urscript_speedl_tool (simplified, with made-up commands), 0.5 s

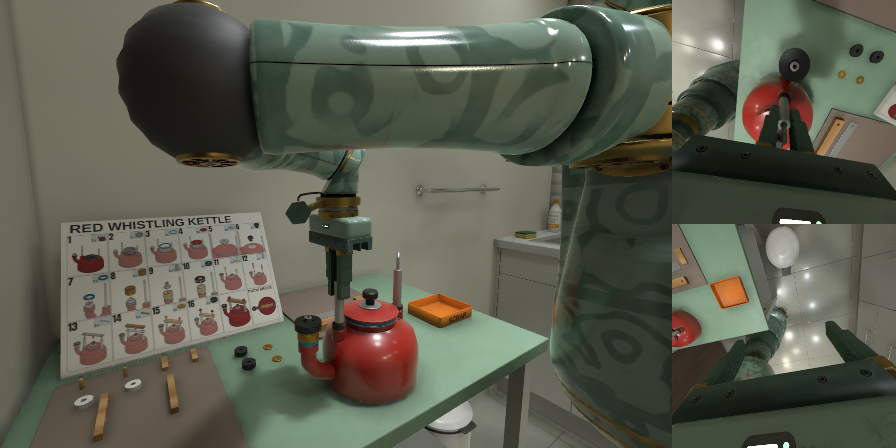R 499 -66 825, -2 100 2, 84 1 54, 110. L 4 172 478, 1 100 0, -57 1 82, 15. Base. Camera 345, 0 13 99, 100 0 0

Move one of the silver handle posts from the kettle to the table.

right: speedl(in_tool([0.000, 0.000, 0.000, 0.00, 0.00, 0.00]), a=5)
right: rq_move(0)
left: speedl(in_tool([-0.001, 0.000, -0.141, 0.00, 0.00, 0.00]), a=5)
left: rq_move(231)
set_base([0.000, 0.000, 0.000])
